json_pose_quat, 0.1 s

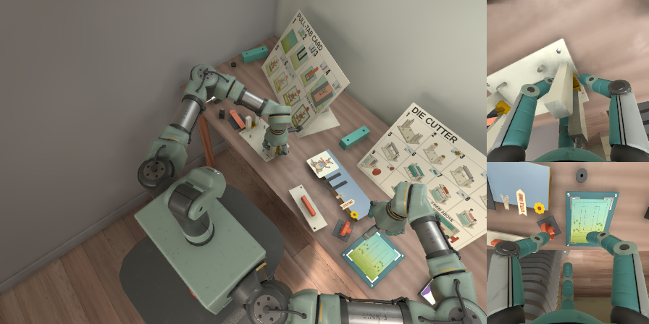R 466 -282 159, -1 1 -100, -56 -83 0, 66, tips 0 -41 146, 36 20 147, -35 20 147. L 505 190 34, 5 3 -100, 2 -100 -3, 23, tips 0 29 147, 13 -10 147, -7 -11 146. Base. Camera -32 -221 1110, 32 37 -87, 74 -68 -1
{"right": {"position": [0.466, -0.282, 0.159], "rotation": [0.003, -0.955, 0.295, 0.004], "gripper": 0.066, "thumb": [0.000, -0.041, 0.146], "index": [0.036, 0.020, 0.147], "middle": [-0.035, 0.020, 0.147]}, "left": {"position": [0.505, 0.190, 0.034], "rotation": [0.017, -1.000, -0.009, -0.023], "gripper": 0.023, "thumb": [0.000, 0.029, 0.147], "index": [0.013, -0.010, 0.147], "middle": [-0.007, -0.011, 0.146]}, "base": [0.000, 0.000, 0.000]}

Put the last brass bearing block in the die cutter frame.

{"right": {"position": [0.485, -0.334, 0.141], "rotation": [0.000, -0.961, 0.276, 0.000], "middle": [-0.035, 0.021, 0.147]}, "left": {"position": [0.505, 0.190, 0.056], "gripper": 0.069, "thumb": [0.000, 0.047, 0.147], "index": [0.035, -0.021, 0.146], "middle": [-0.036, -0.023, 0.146]}}
